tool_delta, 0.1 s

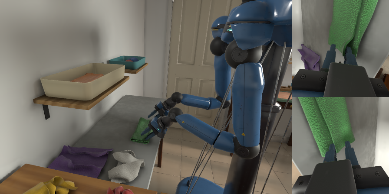R 49 533 1020, -71 70 7, -69 -71 15, 24. L 9 534 810, -67 71 24, 69 70 -15, 24. Base. Camera 577, 1 35 94, 100 -2 0

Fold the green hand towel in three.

R501501488502500500502 L501500488499500500502 B500500500
